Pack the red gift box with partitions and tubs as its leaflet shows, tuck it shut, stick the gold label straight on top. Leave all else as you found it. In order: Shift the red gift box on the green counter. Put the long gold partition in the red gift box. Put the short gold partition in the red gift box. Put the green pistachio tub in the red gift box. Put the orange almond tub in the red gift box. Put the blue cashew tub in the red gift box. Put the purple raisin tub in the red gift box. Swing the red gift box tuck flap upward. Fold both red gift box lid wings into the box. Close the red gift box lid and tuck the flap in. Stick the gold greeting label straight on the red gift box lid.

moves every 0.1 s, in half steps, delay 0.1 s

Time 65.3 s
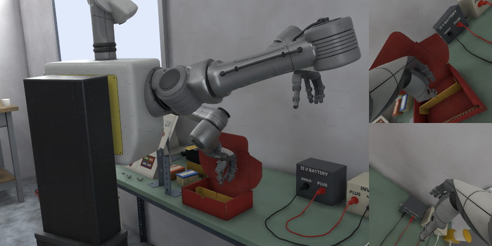C513 R599559572500600500574500567104t509490633i525612635m507613635r489613631e580508465 L530623575492597521430510429020t516467635i526431636m507431635r489457571e472555619

L498394498496502504500e518360500
L498394498496502504500e507358493
L496394500496502504500e499366488
L496394500494500505500e488396497
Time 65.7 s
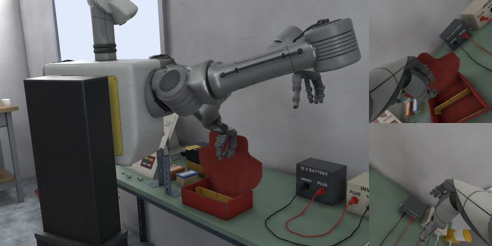C513 R599559572500600500574500567104t509490633i525612635m507613635r489613631e580509465 L530601575490598520429507430020t516467635i526431636m507431635r489457571e476526619

L498396500494502505500e482424504
L498402500496502504500e480418498
L498414500496502504500e483428492
L498430498e486452495
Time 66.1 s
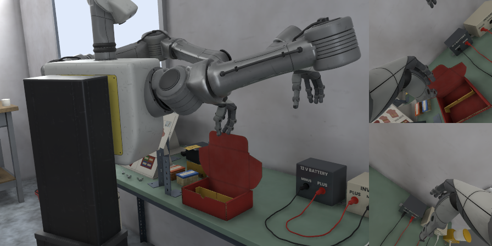C513 R599559572500600499574500567104t509490633i525612635m507613635r489613631e580508465 L530579575488598517428503431020t516467635i526431636m507431635r489457571e472505619

L496448498498500502500
L498464500
L498482500
hold
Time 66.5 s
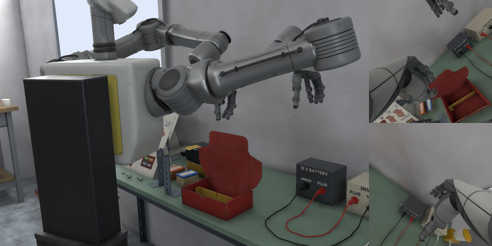C513 R599559572500600500574500567104t509490633i525612635m507613635r489613631e580508465 L530567575486598515427500432020t516467635i526431636m507431635r489457571e469497619

hold
hold
L496498500
B500501497
B500505490
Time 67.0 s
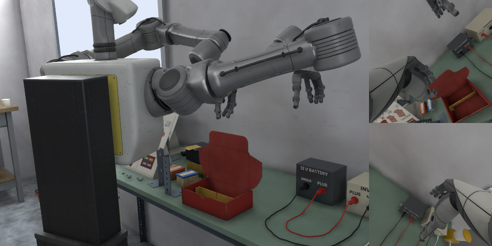C513 R599559572500600500574500567104t509490633i525612635m507613635r489613631e580508465 L530567575486598515427500431020t516467635i526431636m507431635r489457571e469496618

B500511480
B501517468
B502522458
B502527449
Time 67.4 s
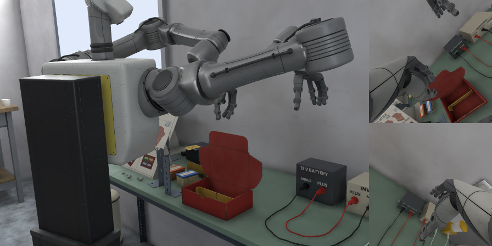C513 R598559563500600500579500561104t509490633i525612635m507613635r489613631e572508459 L529567571487598516422500437020t516467635i526431636m507431635r489457571e471496619

B502531441
B503534434
B503537428
B503539424
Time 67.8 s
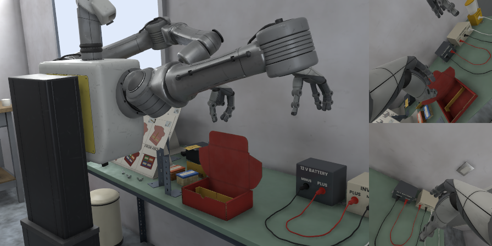C513 R591559540500600500589500545104t509490633i525612635m507613635r489613631e549508444 L526567561490598518412500453020t516467635i526431636m507431635r489457571e477496619

B504540422
B504541421
B504540422
B503539425
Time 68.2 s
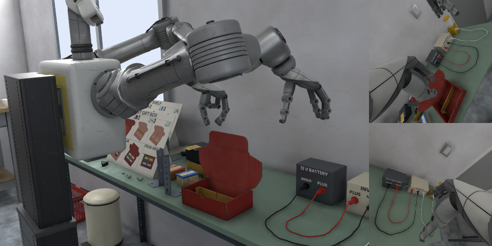C513 R578559513500600500597500523104t509490633i525612635m507613635r489613631e515508430 L519567549495598520403500475020t516467635i526431636m507431635r489457571e485496617

B503537430
B503534436
B502530442
B502525450
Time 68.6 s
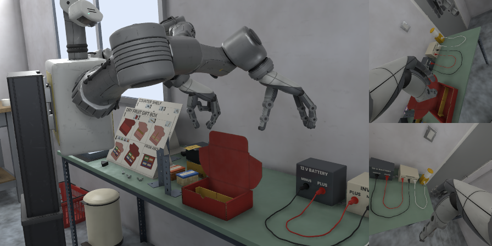C513 R561559493500600500600500503104t509490633i525612635m507613635r489613631e481508424 L511567540499598521400500495020t516467635i526431636m507431635r489457571e492496613

R498498500 B501520460
B501515471
B500510482
hold
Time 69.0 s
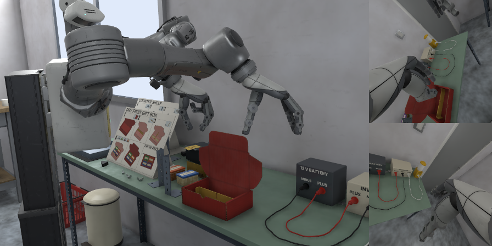C513 R551559484500600500600500492104t509490633i525612635m507613635r489613631e461508424 L506567536502598521400500506020t516467635i526431636m507431635r489457571e496496610

hold
hold
hold
hold
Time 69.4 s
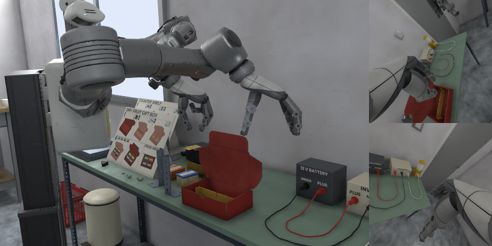C513 R550560483500600500600500491104t509490633i525612635m507613635r489613631e458508425 L506567536502598521400500507020t516467635i526431636m507431635r489457571e496496610

hold
L498498504
L505498514500498498500
L519496530502496496500e500490522
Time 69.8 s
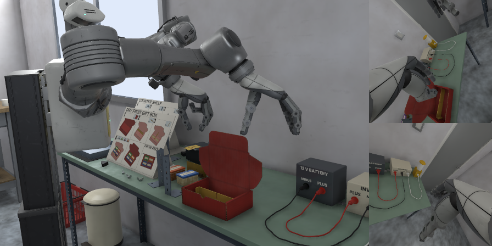C513 R550559484500600500600500491104t509490633i525612635m507613635r489613631e459508425 L506567536502598521400501507020t516467635i526431636m507431635r489457571e496496610

L533492551503492494500e497478534
L545488574503490492500e493468551
L555486597503486492500e490464569
L559482621505482491500e483458582
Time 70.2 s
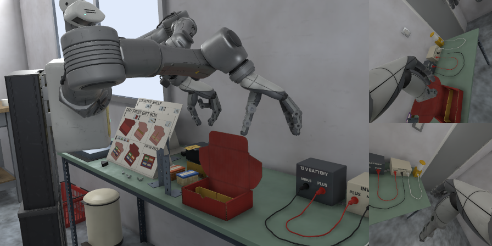C513 R550559484500600500600500491104t509490633i525612635m507613635r489613631e459508425 L515565549506597523400506500020t516467635i526431636m507431635r489457571e495492619

L559480641505480491500e474454593
L553480658505478491500e465452602
L544478673503476492500e454452609
L529480682503472494500e444456612
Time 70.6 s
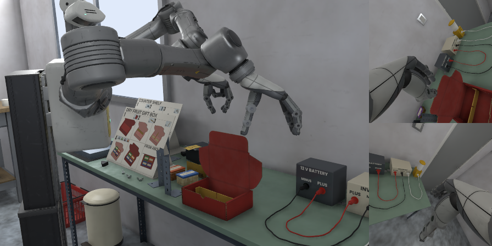C513 R550559484500600500600500491104t509490633i525612635m507613635r489613631e458508425 L528562581508596526402512485020t516467635i526431636m507431635r489457571e490482640

L511484688502470496500e434462613
L493490689498470498500e422468614
L477496681494470501500e416476608
L461502666492472503500e413486600
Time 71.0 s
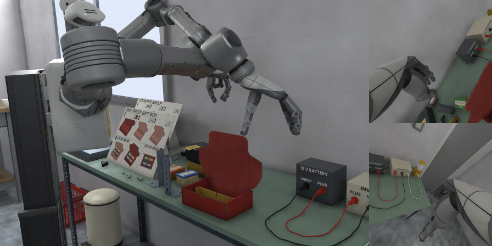C513 R550559484500600500600500491104t509490633i525612635m507613635r489613631e458509425 L530559621504596526408514464020t516467635i526431636m507431635r489457571e475473666

L450508649490472505500e414492588
L442516628490474505500e417500578
L437520606488478503500e420506568
L442520586488480503500e429510557
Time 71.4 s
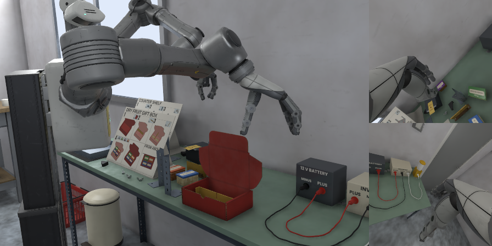C513 R550559484500600500600500491104t509490633i525612635m507613635r489613631e458509425 L519562652497598518416508446020t516467635i526431636m507431635r489457571e455471687

L448518565490482505500e442510546
L456516546490488503500e455510530
L469512529494492503500
L481506516496494502500
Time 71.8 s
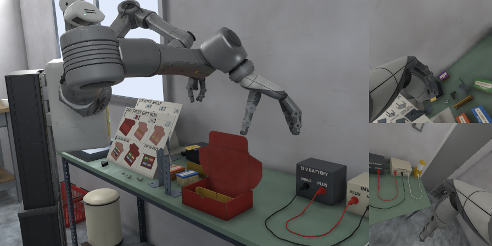C513 R550559484500600500600500491104t509490633i525612635m507613635r489613631e458509425 L509566664494599509423501437020t516467635i526431636m507431635r489457571e440473698

hold
hold
hold
hold
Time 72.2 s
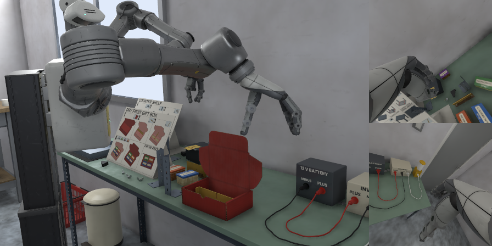C513 R550559484500600500600500491104t509490633i525612635m507613635r489613631e458508425 L508567665493599508424499435020t516467635i526431636m507431635r489457571e438474700

L496518502t500502500i500499500m500499500
L496542502m500498500
L498562502
L498576502
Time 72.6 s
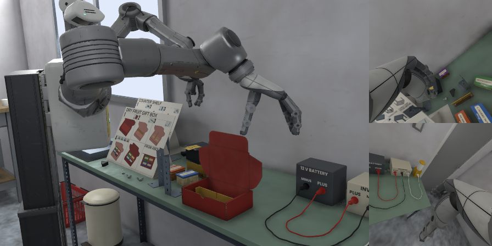C513 R550559484500600500600500491104t509490633i525612635m507613635r489613631e458508425 L508573665493599508424500435022t515469635i526430636m507430635r489457571e441475700

L496590502e559534491
L494598501
L496600500502502498500
L496600502
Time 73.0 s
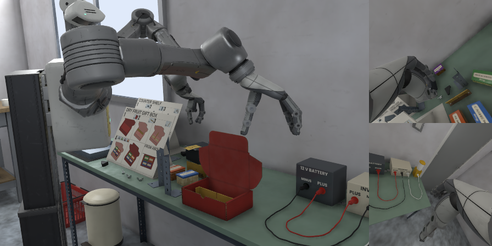C513 R550559484500600500600500491104t509490633i525612635m507613635r489613631e458508425 L507593665492599508424499435023t515469635i526430636m507429635r489457571e453483698

L496596502
L496590502
L496574502e541556490
L496558502e531544491
